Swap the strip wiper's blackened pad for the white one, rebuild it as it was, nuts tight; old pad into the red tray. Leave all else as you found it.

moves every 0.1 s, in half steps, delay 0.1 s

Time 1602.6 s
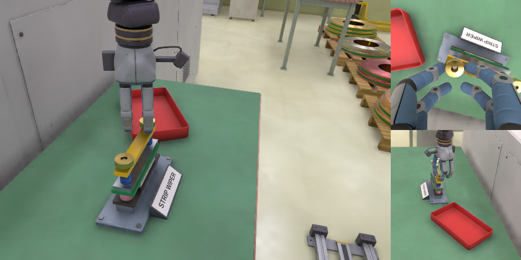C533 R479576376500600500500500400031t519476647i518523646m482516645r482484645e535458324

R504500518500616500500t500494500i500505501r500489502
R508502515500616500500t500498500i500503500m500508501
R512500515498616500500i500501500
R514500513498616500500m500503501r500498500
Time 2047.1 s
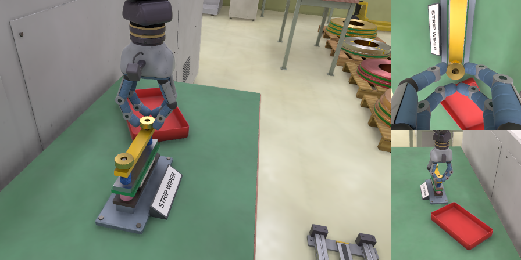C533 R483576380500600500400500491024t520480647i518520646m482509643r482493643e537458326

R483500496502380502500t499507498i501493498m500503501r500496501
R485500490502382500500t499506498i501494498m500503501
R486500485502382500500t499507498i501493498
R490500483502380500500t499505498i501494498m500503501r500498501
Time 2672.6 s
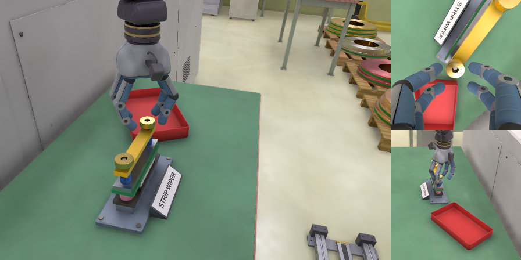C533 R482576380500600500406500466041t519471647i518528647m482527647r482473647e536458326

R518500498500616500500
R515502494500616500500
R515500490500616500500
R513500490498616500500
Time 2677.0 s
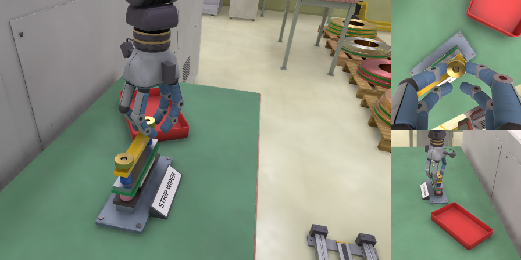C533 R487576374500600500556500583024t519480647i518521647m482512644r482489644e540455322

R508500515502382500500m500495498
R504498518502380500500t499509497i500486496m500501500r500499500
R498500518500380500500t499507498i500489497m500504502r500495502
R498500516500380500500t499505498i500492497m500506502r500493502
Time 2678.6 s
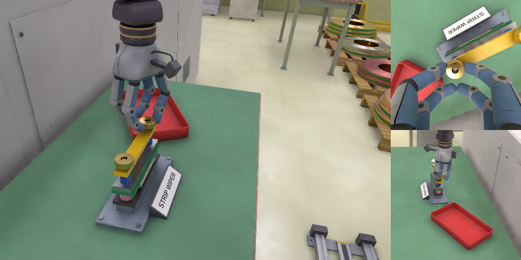C533 R480576378500600500458500409024t519480647i518520647m482508643r482492643e535458325

R496500482500382502500t499507498i501493498m500506502r500495502
R502500480500382500500t499506498i501494498m500506502r500494502
R502500482502392500500t499507498i501493498m500503501r500497501
R503500488500414500500t500508497i501491497m500499500r500500499
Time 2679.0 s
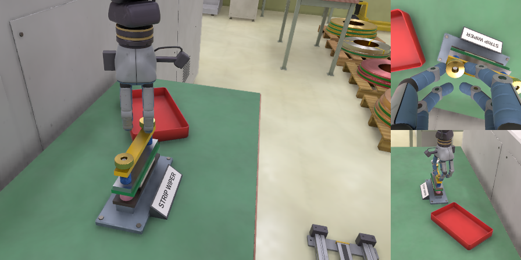C533 R479576374500600500536500407025t519479647i518520647m482514645r482487645e536457323

R503500492500446500500t500510497i501489497m500496499r500504499
R502500496500474500500t500511496i501487496m500495498r500505498
Rt499511496i501485495m500495498r500505498
Ri501487496r500503499
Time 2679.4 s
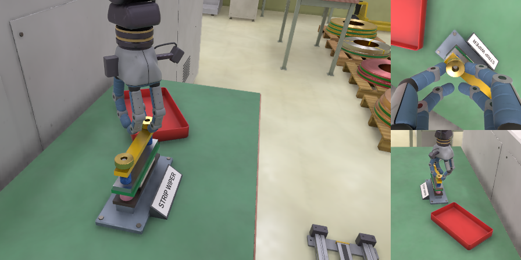C533 R480576373500600500558500419024t519480647i518520647m482510643r482491643e536457322

Rt499510497i501488496m500499500r500500501
R500500500500504500500t500505498i501494498m500501500r500499500
R500500500500510500500t501500500i500499500r500499500
R498500502500520500500i500501500m500502500r500499500
R498500504500534500500t500499500r500498500
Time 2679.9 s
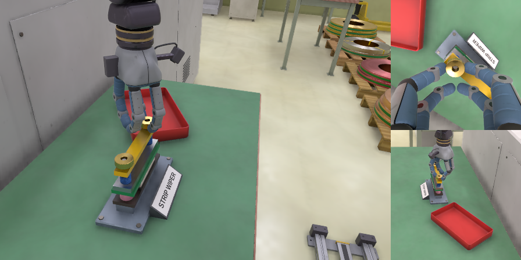C533 R479576373500600500554500416026t519478647i518520647m482509643r482491643e536457322

R497500508500558500500i500501500m500502501
R497500512500588500500t500499500i500501500m500502501r500498500
R498500516498608500500t500496500i500505500m500506501r500494501
R502500518498616500500t499492499i500507500m500513502r500487503
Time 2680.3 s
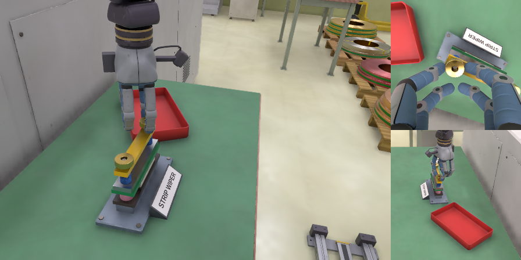C533 R479576375500600500510500400029t519477647i518522647m482511643r482489643e535458324

R504500518498618500500t499494499m500514502r500486503
R508500515500618500500t499498499m500511502r500488502
R512500515500618498500t500501500i500501500m500507502
R516500512498616498500r500496501
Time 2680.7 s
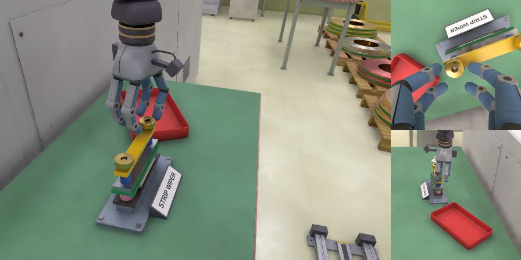C533 R480576379500600500434500425042t518471646i518528647m482525646r482475646e536458325

R515502508498616500500
R517500504500618500500m500501500
R516500500500618500500
R518500498500616500500
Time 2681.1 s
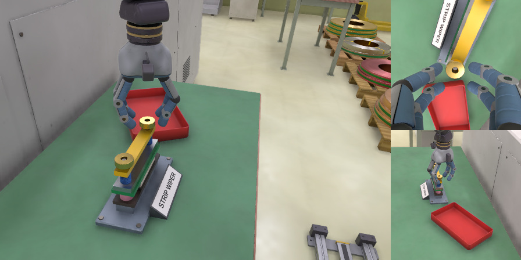C533 R483576380500600500400500498041t518472647i518528647m482527647r482472647e537458325

R517500494498616500500
R515500492498618500500
R513500488498618500500
R509500487500616500500
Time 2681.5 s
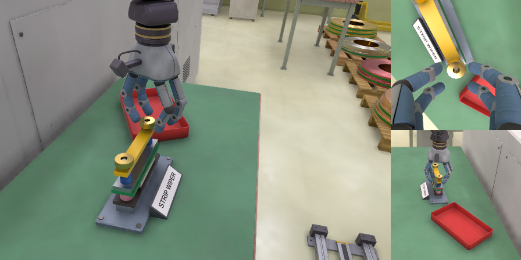C533 R486576379500600500430500572041t518472647i518528647m482528647r482472647e539456324

R507500487500592500500
R503500492500550500500
R502500498
hold
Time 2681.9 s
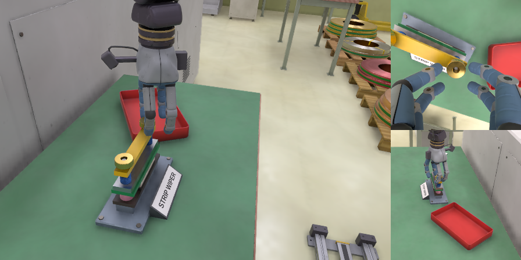C533 R488576377499600500476499597041t518472647i518528647m482528647r482472647e540455323

hold
Rt500503500i500496500m500496500r500503500
Rt500507500i500494500m500495500r500505500
Rm500495500
Rt500505500i500494500m500495500r500505500
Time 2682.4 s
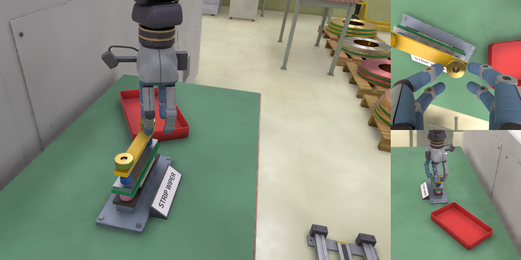C533 R488576377500600500475499597033t518476647i518525647m482524647r482475647e540455323

Rt500505500i500494500m500495500r500505500
Ri500499500m500495500r500505500
Rt500503499i500493498m500495499r500504499
Rt500507497i500487495m500491496r500509496
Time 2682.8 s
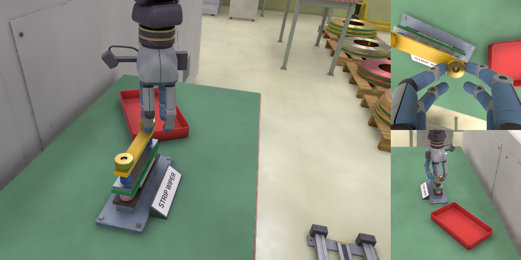C533 R488576377499600500475499597027t518480647i518522647m482519647r482481647e540455323

Rt500511495i500481493m500486494r500514494
Rm500489495r500512495
R500500500500494500500t500512496i500481493m500492497r500508497
R498498502500486500500r500503499
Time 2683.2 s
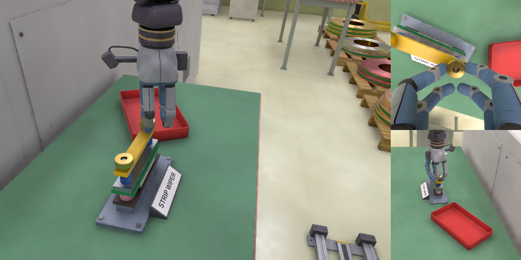C533 R488576377500600500475499597024t518481646i518521647m482507641r482493641e540455323

R498498504500468500500m500497500r500502500
R497500506500448500500
R495500509500428500500
R491498511500410500500t499510497i500483495m500499500r500501500
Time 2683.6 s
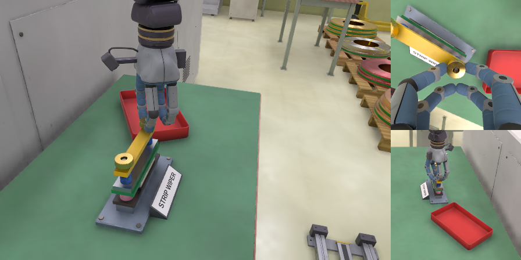C533 R487576378500600500450500587024t519481646i518521646m482506642r482493642e539456324

R489498511502398500500t499509497i500485495m500501500r500499500
R487500510502394500500t499508498i500487496m500503501r500498501
R487500508502394500500t499507498i500490497m500504501r500497501
R485500506500394500500t499506498m500504502r500496502
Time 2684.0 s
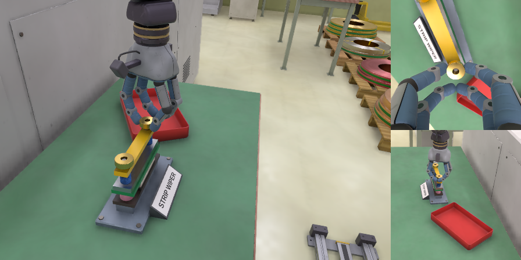C533 R485576380500600500406500535024t519480647i518520647m482508643r482491643e538457325

R484500500500392500500i500492498m500504502r500496502
R484500500502392502500m500503501
R484500498502394502500i501493498
R485500492502394500500t499506498i501493498m500502500r500498500
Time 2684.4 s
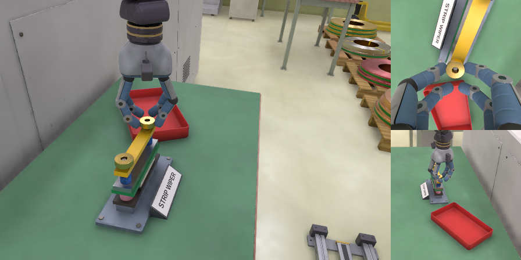C533 R482576380500600500408500462025t519479647i518520647m482512644r482488645e536458326

R485500492502394500500t499507498i501492498m500500499r500500499
R490500485500394500500t500509497i501489497m500497499r500503499
R492500485500394500500t500512496i501486495m500494498r500506498
R494500485500394500500t500513496i501485495m500493498r500507498
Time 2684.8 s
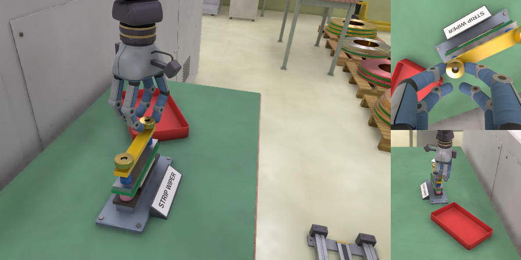C533 R479576378500600500457500410024t519479647i518520647m482511644r482488644e535458325

R498500484500394500500t499512496i501486495m500495498r500504498
R500498484500392502500t499510497i501488496m500499500r500500499
R498498484502402502500t499508497i501491497m500504501r500496501
R503500488502420500500t499506498i501493498m500506502r500494502
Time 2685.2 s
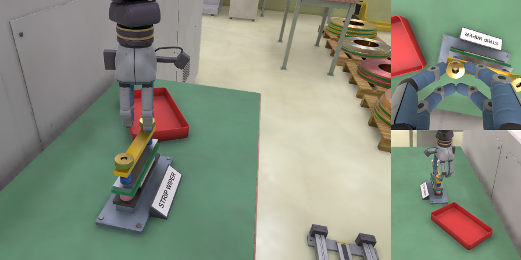C533 R479576375500600500530500404024t519480647i518520647m482507642r482492642e536457323

R503500492500446500500i501494498m500506502r500494502
R502500496500474500500i501492497m500503501r500497501
Rt499510496i501489496m500498499r500502499
Rt500511496i501486495m500495498r500506498
